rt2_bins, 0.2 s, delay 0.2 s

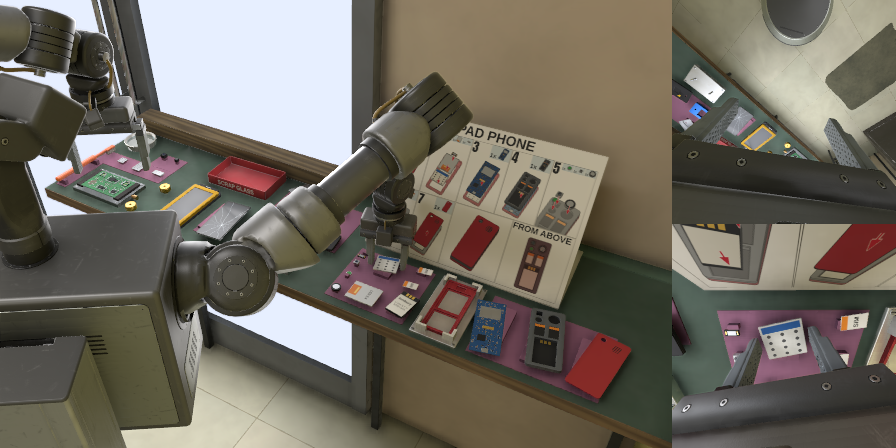R 436 -527 24, 0 0 -100, -36 -93 0, 60. L 387 -16 331, 0 0 -100, 0 100 0, 110. Base. Camera -608 -363 941, 79 -4 -61, -6 -100 -1

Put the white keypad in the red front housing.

0 128 128 128 128 128 128 142 128 128 128 128 128 128 0 128 128 128
